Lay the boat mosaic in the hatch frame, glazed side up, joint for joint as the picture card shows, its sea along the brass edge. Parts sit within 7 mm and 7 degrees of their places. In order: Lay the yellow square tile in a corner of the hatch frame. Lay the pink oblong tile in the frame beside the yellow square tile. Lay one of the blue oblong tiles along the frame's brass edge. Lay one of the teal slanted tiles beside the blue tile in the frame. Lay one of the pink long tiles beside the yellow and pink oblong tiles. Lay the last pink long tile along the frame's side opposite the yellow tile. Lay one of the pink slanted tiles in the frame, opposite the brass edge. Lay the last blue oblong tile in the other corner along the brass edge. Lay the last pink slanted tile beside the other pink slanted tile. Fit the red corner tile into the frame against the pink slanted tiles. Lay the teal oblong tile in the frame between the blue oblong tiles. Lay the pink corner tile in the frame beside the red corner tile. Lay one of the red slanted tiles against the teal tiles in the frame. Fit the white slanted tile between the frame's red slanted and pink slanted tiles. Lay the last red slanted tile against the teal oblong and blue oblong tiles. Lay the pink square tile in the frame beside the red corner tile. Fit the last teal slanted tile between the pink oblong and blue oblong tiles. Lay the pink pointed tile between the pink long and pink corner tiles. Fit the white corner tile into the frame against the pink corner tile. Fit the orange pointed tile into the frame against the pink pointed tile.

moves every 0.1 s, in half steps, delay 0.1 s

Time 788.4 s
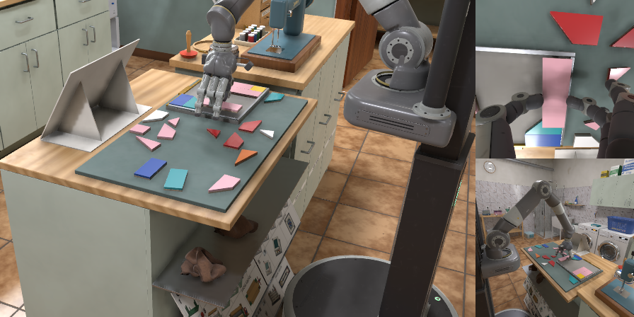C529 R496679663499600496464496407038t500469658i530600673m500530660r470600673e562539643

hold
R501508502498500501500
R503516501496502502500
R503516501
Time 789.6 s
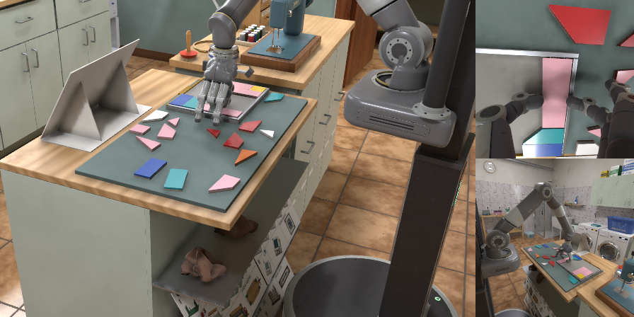C529 R497685663498600494463494407038t500469658i530600673m500530660r470600673e560541645

hold
Rt500502500m500495498
Rt500501500m500498499
Rt500499500m500501500
Rt500498500m500503500
Rt500497500
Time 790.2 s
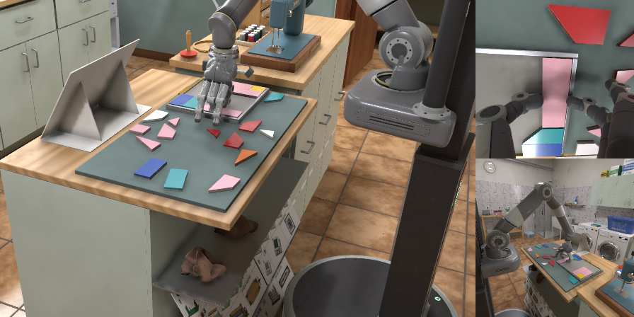C529 R497685663498600494463494407039t500469658i530600673m500530660r470600673e560541645

Ri500504498m500502500r500504498
Ri500513493r500513493
R500494500i500515491r500515491
R501488497i500515490r500515490
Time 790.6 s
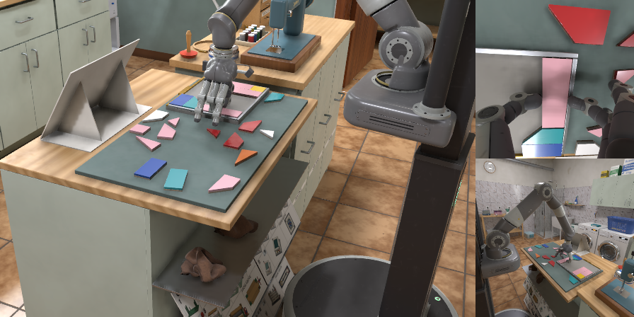C529 R497685663498600494463494407043t500466658i530608669m500533661r470608669e560541645

R501478484500494500500i500513491r500513491
R502472468500486500500i500510493r500510493
R504472445500478500500i500506495r500506495
R506474426500472500500
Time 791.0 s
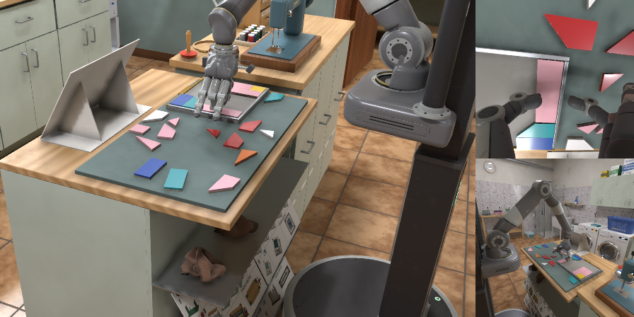C529 R497679658498600494470494405044t500466658i530624658m500533661r470624658e562538643

R505482409500464500500i500501499r500501499
R507490399502460499500i500504496r500504496
R507496395501460497500i500504496r500504496
R506498393499458498500e493492459
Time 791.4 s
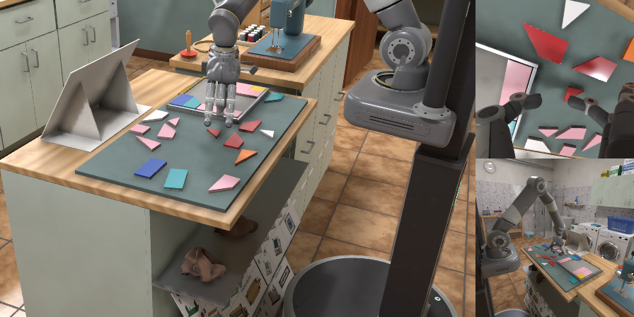C529 R499676637500600495498495400044t500466658i530622659m500533661r470622659e565534636

R505500395500458500500r500504496
R507500395500458500500i500503497r500503497
R506500393500458500500i500503497
R507500395500460500500
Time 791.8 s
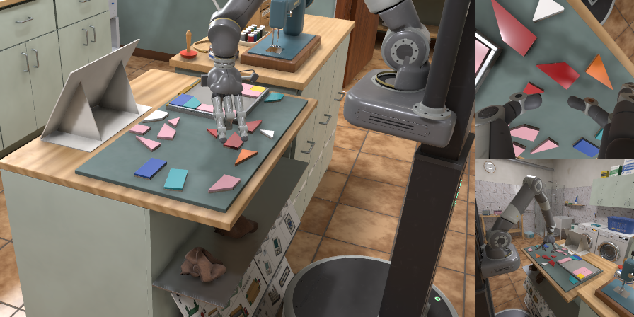C529 R500676614502600495530495405044t500466658i530621660m500533661r470622660e563532627

R507500395500460500500
R507500395500458500500i500503497r500503497
R507500395500458500500
R507500395500460500500
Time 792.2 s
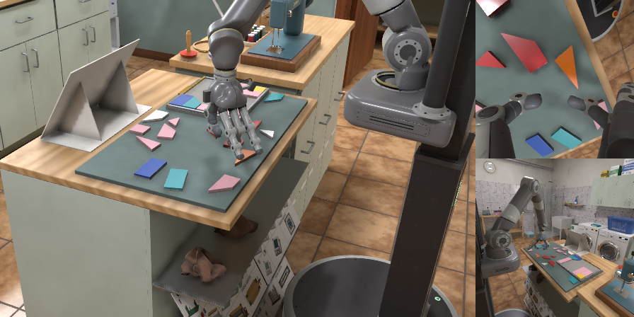C529 R502676590503600497559496419044t500466658i530620661m500533661r470621661e561533618

R507504395498460501500i500503497r500503497
R506508397498460501500
R506514406500464500500i500503497
R505522418500468500500i500503497r500503497
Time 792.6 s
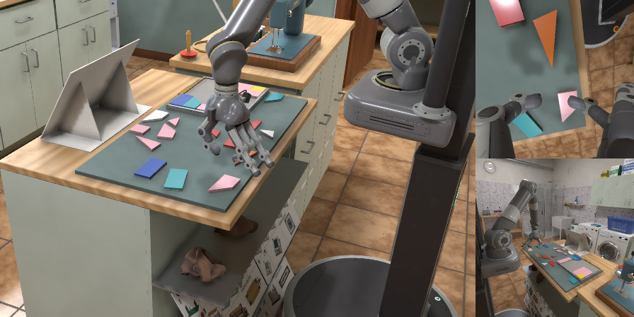C529 R503677567504600498581496441044t500466658i530619662m500533661r470619662e556536610

R504526438498476501500i500503497
R503524461498484501500i500503497r500503497
R501514479498492501500r500507494
hold
